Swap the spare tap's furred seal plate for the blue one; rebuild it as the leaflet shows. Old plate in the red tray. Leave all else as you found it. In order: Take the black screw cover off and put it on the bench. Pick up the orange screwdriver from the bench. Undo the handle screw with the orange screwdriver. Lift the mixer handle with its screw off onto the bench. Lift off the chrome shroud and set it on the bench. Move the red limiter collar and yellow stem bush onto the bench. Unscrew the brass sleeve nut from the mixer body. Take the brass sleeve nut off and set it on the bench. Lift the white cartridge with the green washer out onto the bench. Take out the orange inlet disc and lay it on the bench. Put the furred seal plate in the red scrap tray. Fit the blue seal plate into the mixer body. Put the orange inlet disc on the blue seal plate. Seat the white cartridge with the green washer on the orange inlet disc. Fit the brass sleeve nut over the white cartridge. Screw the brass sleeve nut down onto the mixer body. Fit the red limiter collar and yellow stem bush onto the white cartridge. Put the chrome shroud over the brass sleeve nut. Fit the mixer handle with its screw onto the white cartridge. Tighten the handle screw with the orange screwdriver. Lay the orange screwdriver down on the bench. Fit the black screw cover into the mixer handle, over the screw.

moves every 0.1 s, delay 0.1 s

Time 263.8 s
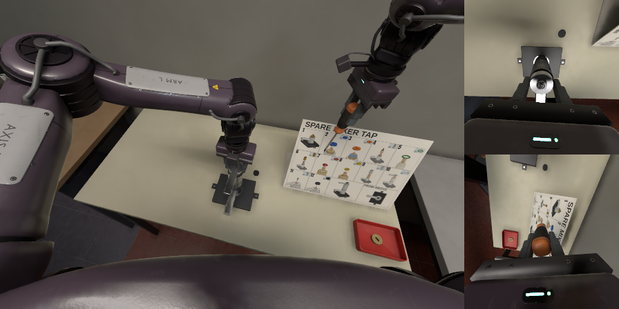C555 R581593343500600500498500600029e605508273 L504638330500600500595500470047e438540310 E500555

hold
hold
L499501500
hold
L498501499
L497501499
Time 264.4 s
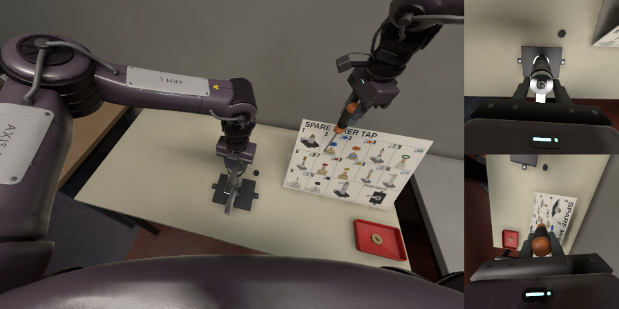C555 R581593344500600500498500600029e605508273 L504638331500600500595500470047e438540311 E500555

L497501498
L498501497
hold
L499501498
L500501498
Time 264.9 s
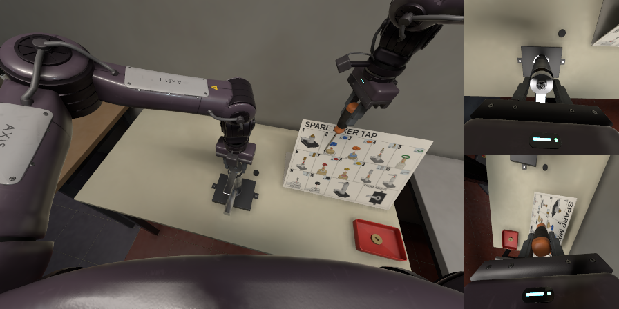C555 R581593344500600500498500600029e605508273 L504638330500600500595500470047e438540310 E500555

L500501499
hold
L500501499
L499501500
hold
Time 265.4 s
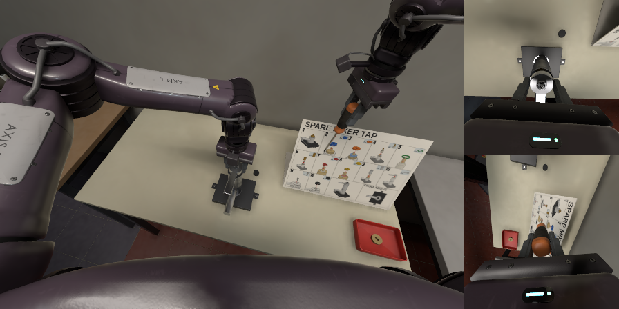C555 R581593344500600500498500600029e605508273 L504638331500600500595500470047e439540311 E500555

L498501499
L498501498
L499503498
L499505498
L498508498
